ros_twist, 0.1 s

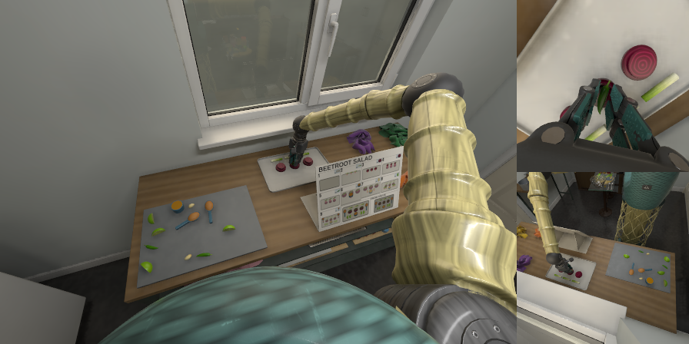R 821 -417 52, 0 0 -100, 85 52 0, 21. Base. Head -15 48. Camera 127 -22 816, 65 -17 -74, -26 -97 0

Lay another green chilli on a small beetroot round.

twist: {linear: {x: -0.002, y: 0.000, z: 0.038}, angular: {x: 0.00, y: 0.00, z: 0.00}}
gripper: {position: 0.027}
cmd_vel: {linear: {x: 0.000, y: 0.000}, angular: {z: 0.00}}
head: {pan: 0.00, tilt: 0.00}
